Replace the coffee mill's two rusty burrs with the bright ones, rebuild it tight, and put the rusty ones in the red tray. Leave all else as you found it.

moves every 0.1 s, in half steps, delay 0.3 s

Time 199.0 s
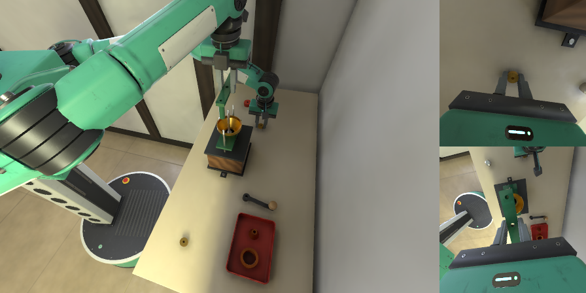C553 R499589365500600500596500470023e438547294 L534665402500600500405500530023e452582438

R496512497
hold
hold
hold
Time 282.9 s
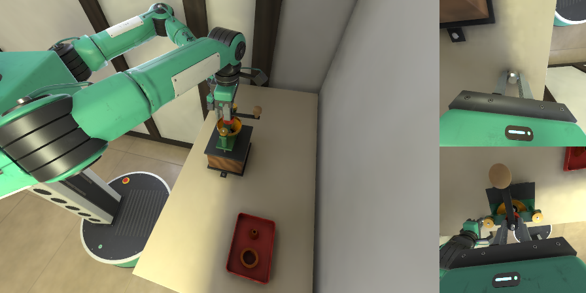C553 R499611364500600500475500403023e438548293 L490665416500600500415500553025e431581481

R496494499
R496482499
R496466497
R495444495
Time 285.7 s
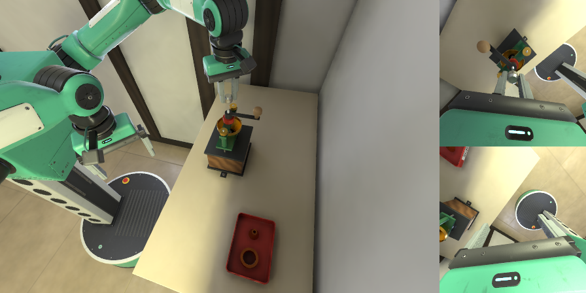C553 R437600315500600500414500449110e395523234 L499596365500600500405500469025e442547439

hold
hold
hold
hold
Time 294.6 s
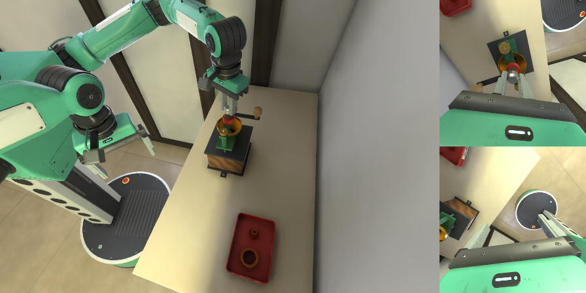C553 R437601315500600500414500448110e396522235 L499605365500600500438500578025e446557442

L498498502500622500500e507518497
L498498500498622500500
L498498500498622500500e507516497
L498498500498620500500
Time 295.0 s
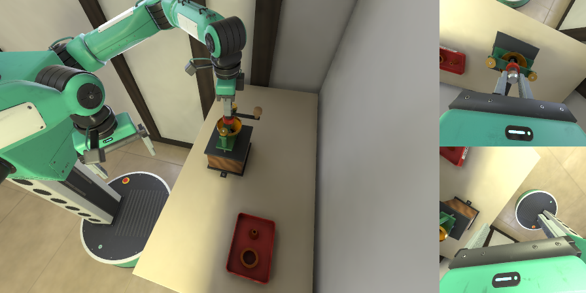C553 R437601315500600500414500448110e396522235 L499605365500600500533500594025e447561442

L498498500498622502500e505514497
L498498500498622502500
L498498500500622500500
L498498500500622500500e505514495
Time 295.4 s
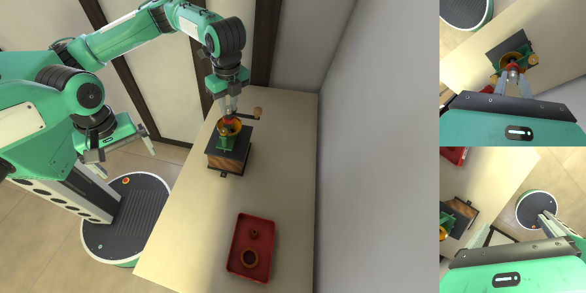C553 R437600315500600500414500448110e396522235 L499605365501600500590499544025e448563442

L498498500498620502500
L498498500500620502500e503510496
L498498500500622500500
L498498500500622500500e503510496
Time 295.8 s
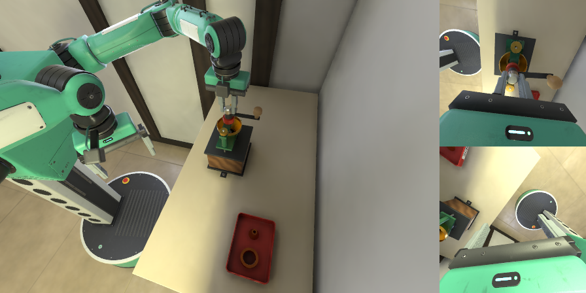C553 R437601315500600500414500448110e396522235 L499605365501600500590500457025e449566442

L498498500500622500500
L498498500500620500500e503510494
L498498500498622500500
L498498500498612500500e503508496
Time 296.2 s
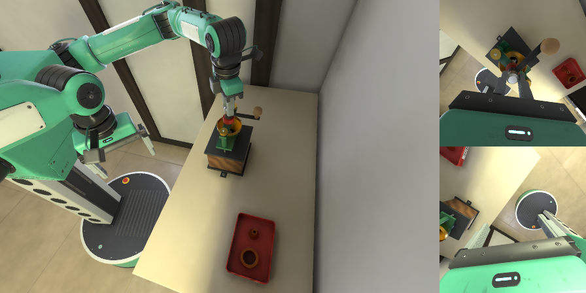C553 R437600315500600500414500448110e396522235 L499605365500600500522500403025e449568442

L498498500500572500500
hold
hold
hold
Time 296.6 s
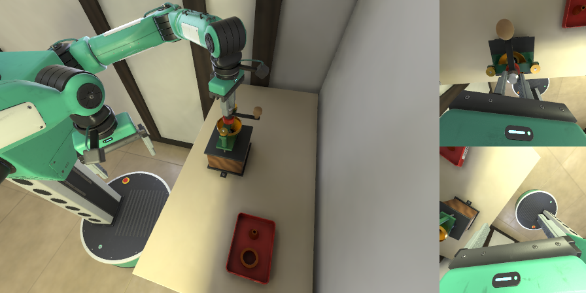C553 R437600315500600500414500448110e396522235 L499605365501600500440501420025e450570442

L498498500500452500511
L498498500500402500500e501496496
L498498500500382500500
L498498502500380500500e498492500
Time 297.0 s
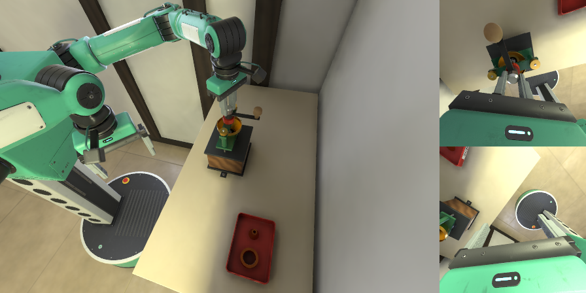C553 R437600315500600500414500448110e396522235 L499605365501600500431501428025e450570442

L497500504500380500500
L498498502500380500500e498490498
L496498499500382500500
L498496502502380500500
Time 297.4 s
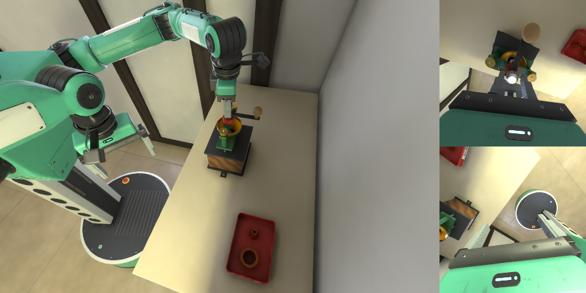C553 R437601315500600500414500448110e396522235 L499605365500600500502500400036e449569442

L498498502502380500500e499488496
L498498502500380500500
L496498501500380500500e498488498
L498500502500382500500
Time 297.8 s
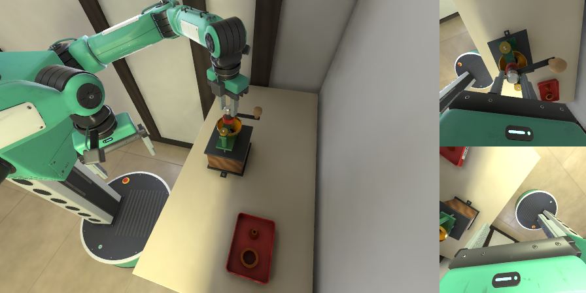C553 R437600315500600500414500448110e396522235 L499605365500600500585500448036e449566442

L498498500502380500500e497488495
L498498500502380500500
L498496500500380500500e496486497
L498498502500380500500
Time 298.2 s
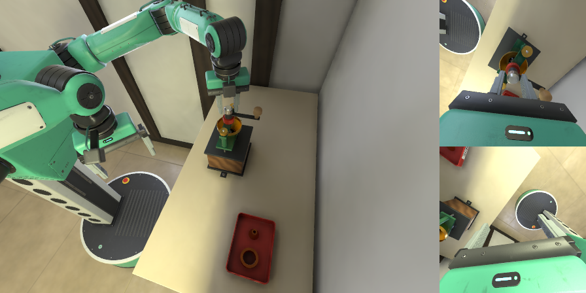C553 R437601315500600500414500448110e396522235 L499605365500600500597500523036e448564442

L498498502500382500500
L498498502502382500500e497486495
L498498502502380500500
L498498500500378498500e495482495
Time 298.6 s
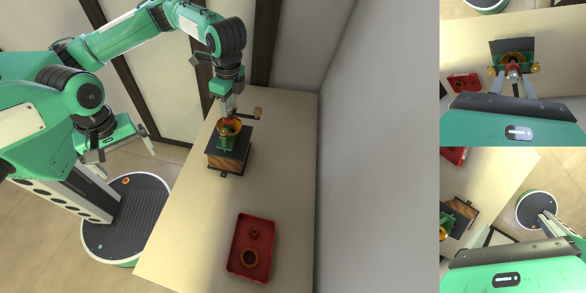C553 R437600315500600500414500448110e396522235 L499605365500600500534500594036e447561442

L498500502500380498500
L498496502500382500500e495482495
L498498502500382500500
L498498500500380500500
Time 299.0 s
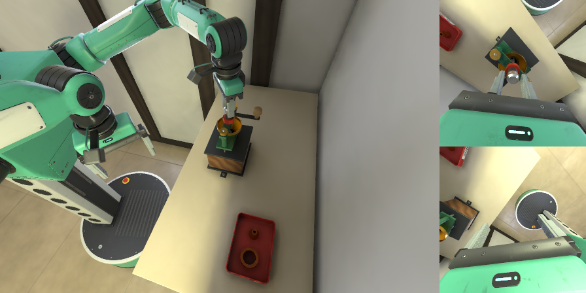C553 R437601315500600500414500448110e396522235 L499605365500600500458500591036e446558442

L498498500500380500500e495482491
L498498502500396500464
L496498501500480500500
L498498502500568500500e506514499
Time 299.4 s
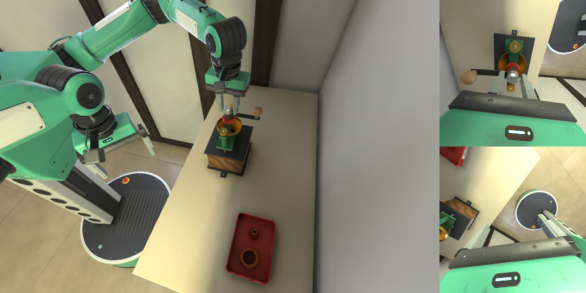C553 R437600315500600500414500448110e396522235 L499605365500600500403500526036e445554441

L498498502500614500500
L498498502498622500500e508522501
L498498502498622500500
L498498500498622500500
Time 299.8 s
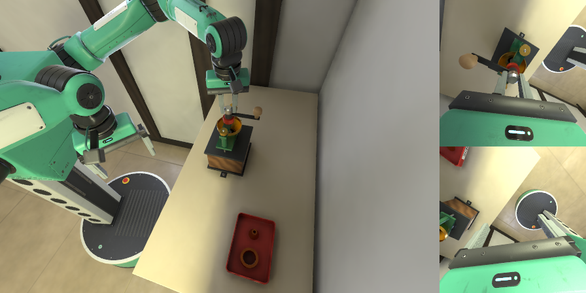C553 R437600315500600500414500448110e396522235 L499605365500600500400500507025e445553441

L498498500498622500500e509520497
L498498500498620500500
L498498500498622500500
L498498502498622500500e506518499
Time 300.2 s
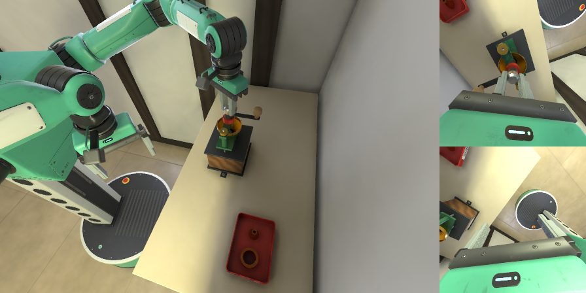C553 R437601315500600500414500448110e396522235 L499605365500600500444500583025e446558442

L498498500498622500500
L498498500498622500500e504516499
L498498500498620500500
L498498500498620502500e504518499
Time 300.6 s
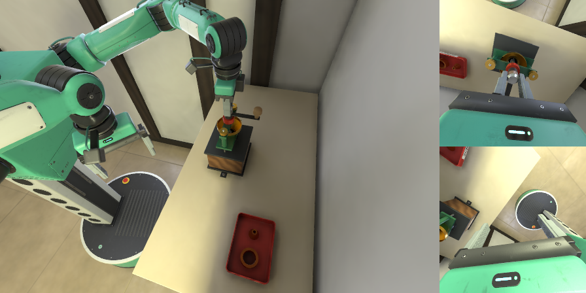C553 R437600315500600500414500448110e396522235 L499605365500600501540499591025e448562442

L498498500498622502500
L498498500498622502500e505514497
L498498500498622502500
L498498500498620502500e505514495
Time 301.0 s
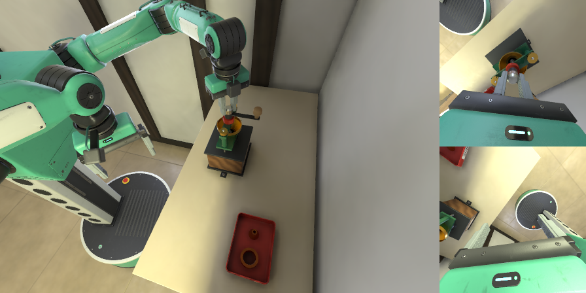C553 R437600315500600500414500448110e396522235 L499605365500600501597499526025e448565442

L498498500498620502500
L498498500500622500500e503512496
L498498500500622500500
L498498500500622500500e503510496
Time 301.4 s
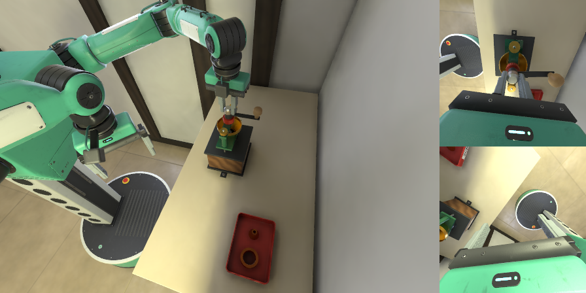C553 R437601315500600500414500448110e396522235 L499605365500600500581500441025e449568442

L498498500498622500500
L498498500498622500500e502510498
L498498500498620500500
L498498500498604500511
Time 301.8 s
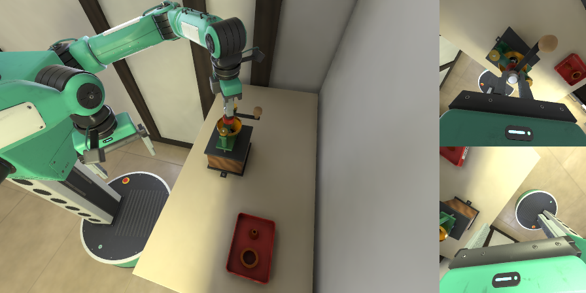C553 R437600315500600500414500448110e396522235 L499606365500600500504500400025e450570442

L498498500498522500500e500502500
L498498500500432500500
L496498501500388500500e498492500
L496500501500380500500
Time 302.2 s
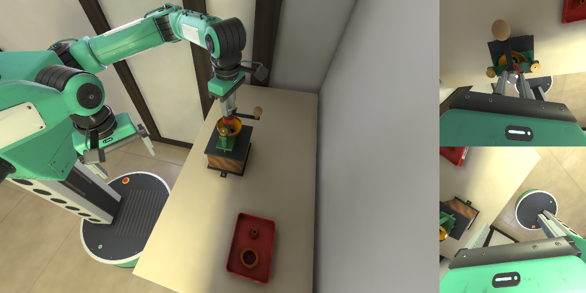C553 R437601315500600500414500448110e396522235 L499606365501600501435501424025e450571442

L498498502500378500500e498492500
L498498502500378500500
L498498502500378500500e498490498
L498498500500378500500
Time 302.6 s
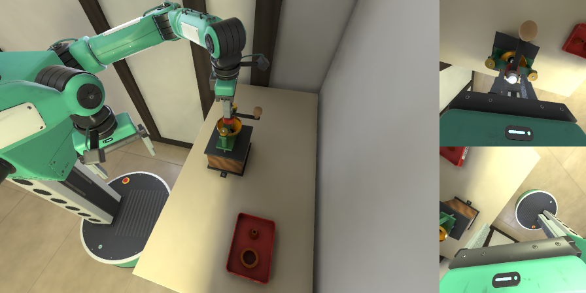C553 R437601315500600500414500448110e396522235 L499606365500600500496500400036e449569442

L498498500502380500500
L498498502502380500500e499488496
L498498502500380500500
L498498502500378500500
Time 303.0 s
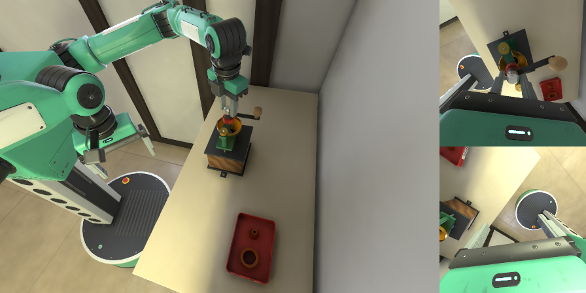C553 R437601315500600500414500448110e396523235 L499606365500600500576500435036e449567442

L498498502500378500500e499488496
L498498500502380500500
L498498500502380500500e497486495
L498498502500378500500
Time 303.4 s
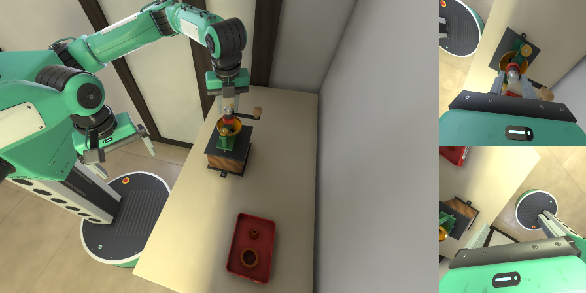C553 R437600315500600500414500448110e396522235 L499606365500600500598500518036e448565442

L498496502500378498500e496486497
L498498502500380500500
L498498500500380500500e497484493
L498498502500380500500
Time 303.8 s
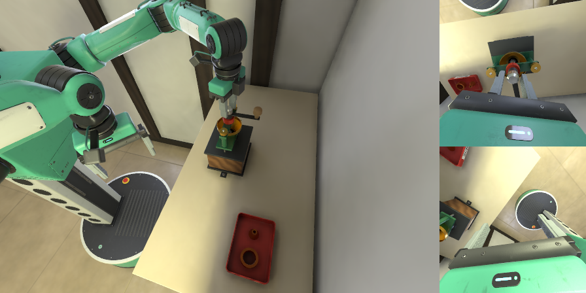C553 R437601315500600500414500448110e396522235 L499606365500600500547500588036e448562442

L496498501502378500500
L498498502502378500500e495484493
L498498500500378500500
L498498502500378498500e495480495
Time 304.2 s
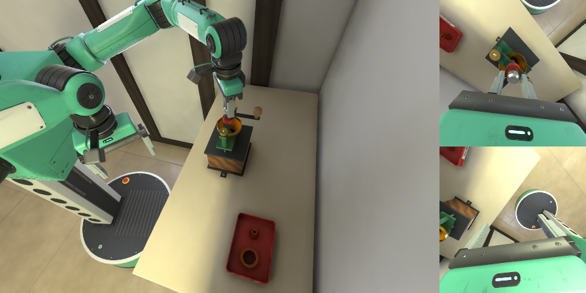C553 R437600315500600500414500448110e396522235 L499606365500600500461500592036e446558442

L498498502500378498500
L498498502500388500500e495480491
L498500500500430500500
L498496500500474500500
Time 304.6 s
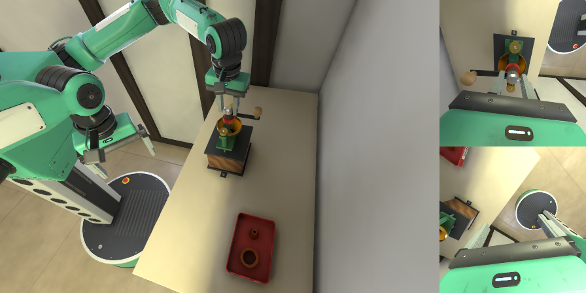C553 R437600315500600500414500448110e396522235 L499606365500600500404500526036e445554441

L496498501500496500500
L498498502
L498498502500508500464
L498498500500550500500
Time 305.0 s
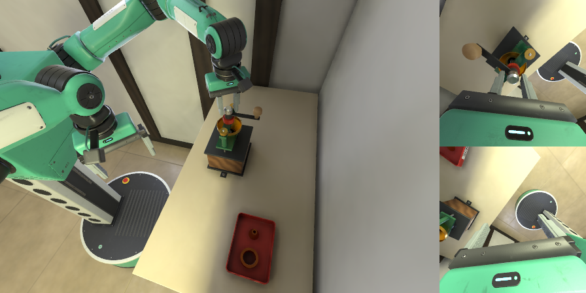C553 R437601315500600500414500448110e396522235 L499606365500600500404500473036e444551441

L498500500500594500500
L498500500498616500500e508520499
L498500500498620500500
L498500500500620500500
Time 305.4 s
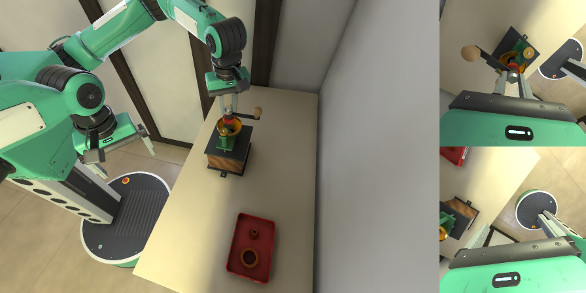C553 R437600315500600500414500448110e396522235 L499605365500600500401500487025e444552441

L498500500500622500500e508524499
L498500500498622500500
L498500500498620500500e506520501
L498500500498620500500
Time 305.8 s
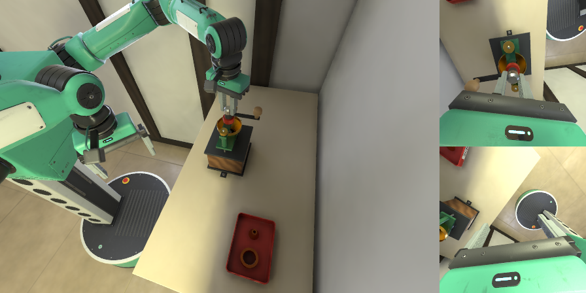C553 R437600315500600500414500448110e396522235 L499605365500600500426500567025e446557441

L498500500498620502500e507518497
L498500500498618502500
L498500500498620500500
L498500502498620500500e504516501
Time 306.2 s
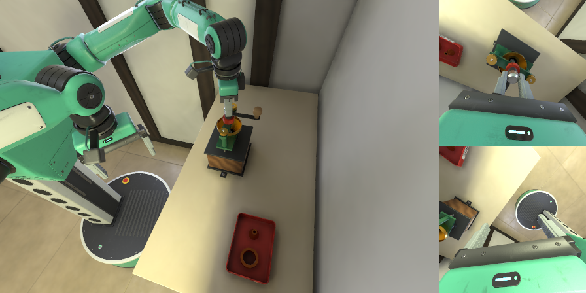C553 R437601315500600500414500448110e396522235 L499606365500600501506499600025e447560442

L498500502498620502500
L498500502498620502500
L498500502498620502500e504516499
L498500502498620502500
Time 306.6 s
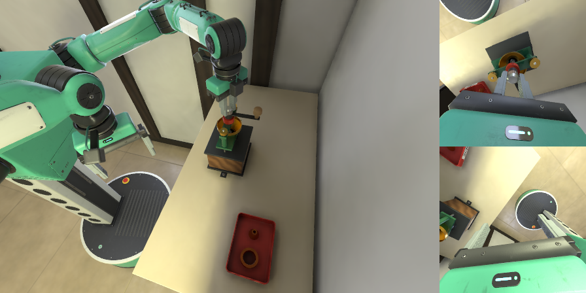C553 R437601315500600500414500448110e396522235 L499606365501600501581499559025e448563442

L498500500500620500500e505512493
L498500500500620500500
L498500500500622500500e503510496
L498500502500622500500
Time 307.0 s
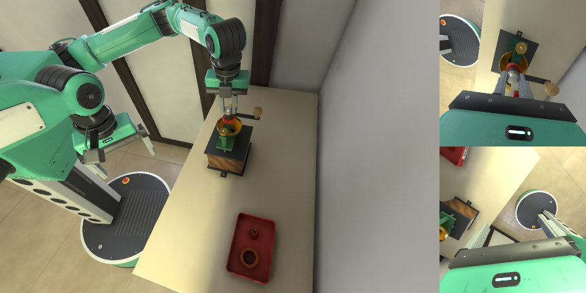C553 R437600315500600500414500448110e396522235 L499606365500600500597500475025e449566442

L498500502500620500500
L498500500500618502500e503512496
L498500500498618502500
L498500500498620500500e502510498
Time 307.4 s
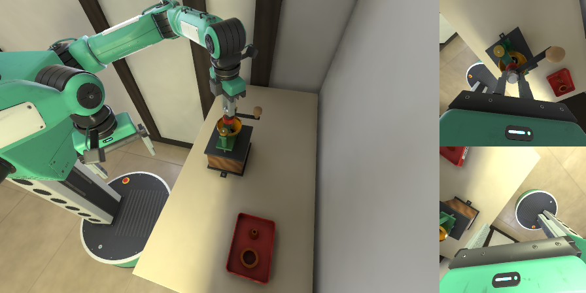C553 R437600315500600500414500448110e396522235 L499606365501600500541500409025e449568442

L498500500498606500511
L498500500498522500500
L498500500500432500500e501498496
L498496502500388500500
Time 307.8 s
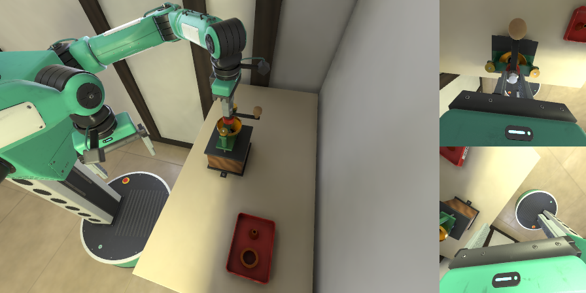C553 R437600315500600500414500448110e396522235 L499606365500600500456501410025e450570442

L496496501500380500500e498490500
L498498502500378500500
L498498502500378500500
L498498500500380500500e498490498
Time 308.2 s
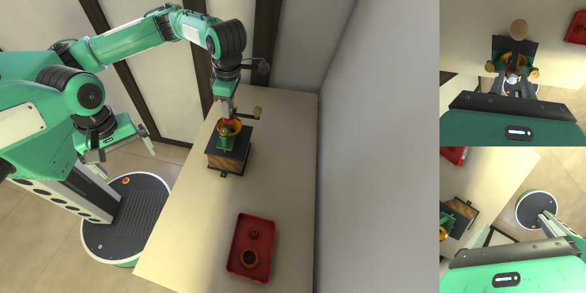C553 R437601315500600500414500448110e396522235 L499606365500600500491500400036e449570442

L498498500502380500500
L498496502502378500500
L498498502500378500500e498490498
L498498502500378500500
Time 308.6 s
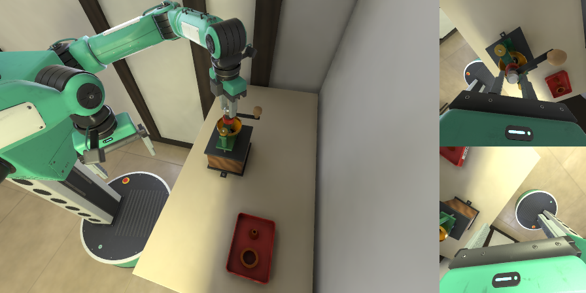C553 R437601315500600500414500448110e396522235 L499606365500600500564500423036e449568442

L498498502502380500500e499488494
L498498500502378500500
L498498500500378500500e499486496
L498500502500378500500
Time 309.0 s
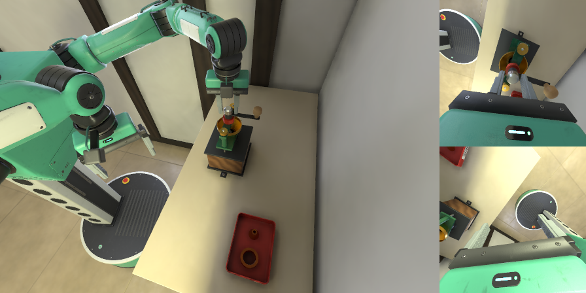C553 R437601315500600500414500448110e396522235 L499606365500600500600500502036e448566442

L498498502500378498500
L498498502502380500500e497488495
L498498502500380500500
L498498500500380500500e497484493
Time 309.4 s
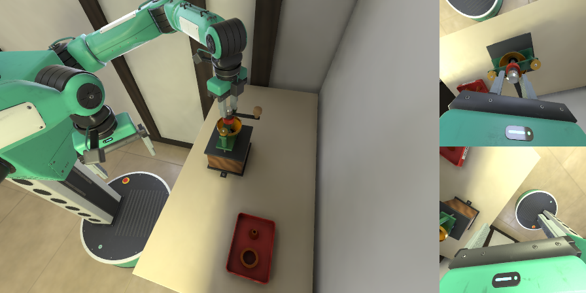C553 R437600315500600500414500448110e396522235 L499606365500600500551500586036e448562442

L498498500500378500500
L496498501500378500500e497482493
L498498502500380500500
L498496502500380500500
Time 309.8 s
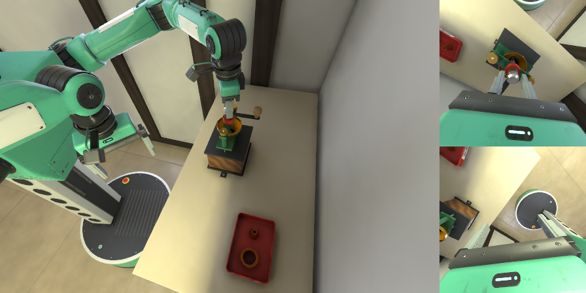C553 R437601315500600500414500448110e396522235 L499606365500600500465500594036e447559442

L498498502502378500500e495482491
L498498500502378500500
L498498500500396498464
L498500502500478500500e498496498
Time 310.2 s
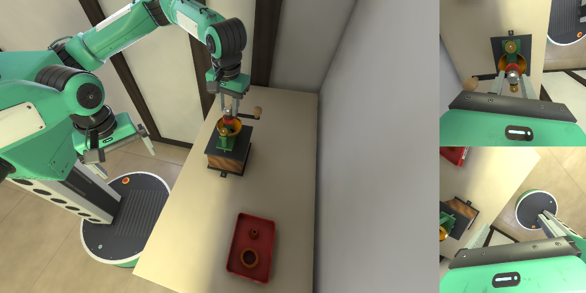C553 R437600315500600500414500448110e396522235 L499606365500600500409500542036e446556442

L498498502500568500500
L498498502500614500500
L498498502498622500500e510524500
L498498502498620500500
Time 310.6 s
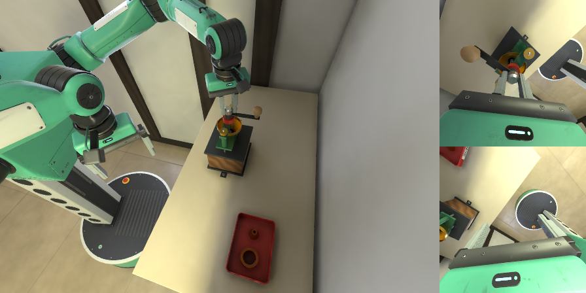C553 R437600315500600500414500448110e396522235 L499606365500600500402500483025e445553441

L498498502498622500500e508520499
L498498502498622500500
L498498502498622500500e506518499
L498498502498622500500
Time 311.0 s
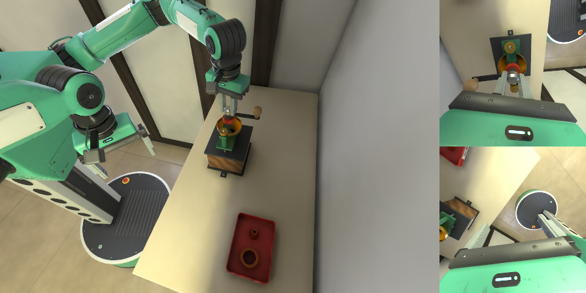C553 R437600315500600500414500448110e396522235 L499606365500600500430500571025e446558442

L498498500498622500500
L498498500498622502500e507518495
L498498500498622502500
L498498500498622500500e504514499
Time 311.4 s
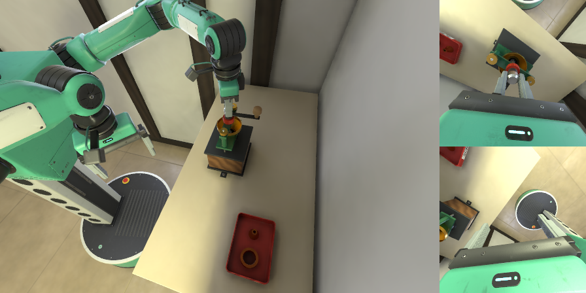C553 R437601315500600500414500448110e396522235 L499606365500600500501500600025e447560442

L498498500498622500500
L498498500498620500500
L498498500498622502500e505514495
L498498500500624502500
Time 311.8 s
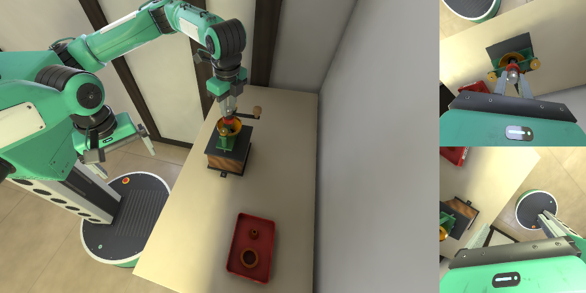C553 R437600315500600500414500448110e396522235 L499606365500600500585499552025e448564442

L498498500500618500500
L498498502500496500500e500500498
hold
hold
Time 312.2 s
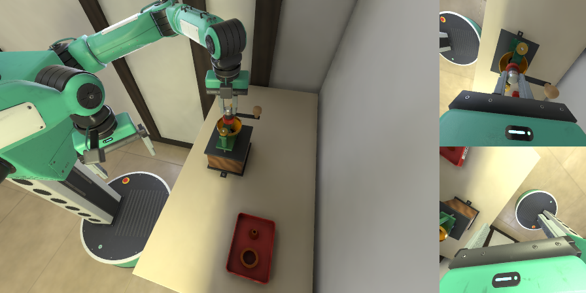C553 R437601315500600500414500448110e396522235 L499606365500600500595500468025e449568442

hold
hold
L498498502500520500500
L498498502500544500500
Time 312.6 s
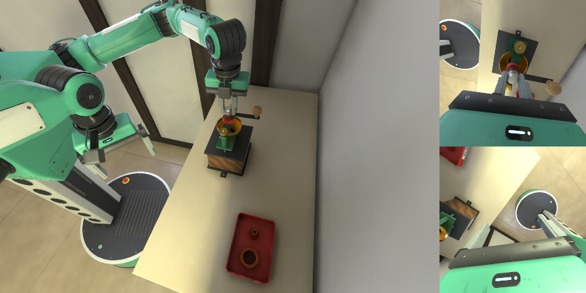C553 R437601315500600500414500448110e396522235 L499606365500600500598500479024e449566442

L498498502500556500500
L498498502500554500519
L498498500500536500500
L498496500500516500500
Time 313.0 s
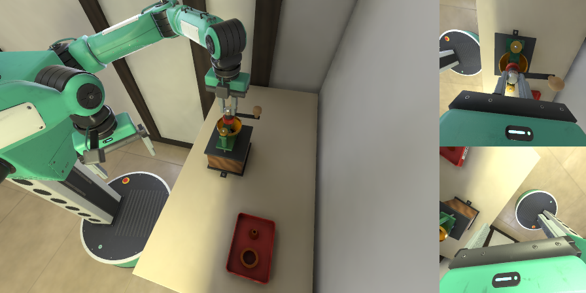C553 R437601315500600500414500448110e396522235 L499606365500600500592500461025e449567442

hold
L498496502
L498484502
L498468502e497480491
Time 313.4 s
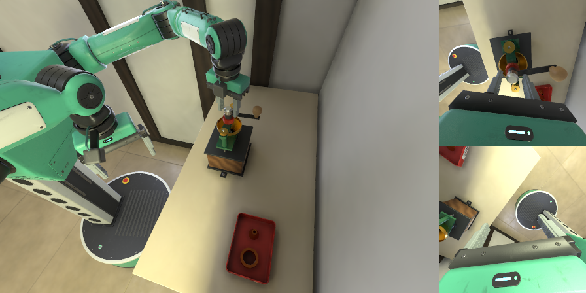C553 R437601315500600500414500448110e396522235 L499606365500600500582500442043e449568442

L499446506500502500500
L498436514500504500540
L498448534500510500540
L500468557500518500540
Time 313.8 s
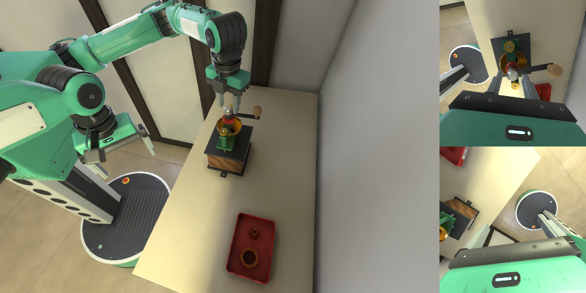C553 R437601315500600500414500448110e396522235 L499602365500600500582500442043e449566441

L504490584500528500534e485504554
L504506604500534500500e473498573
L505512614500538500500e466498579
L504510618500540500500e464504577
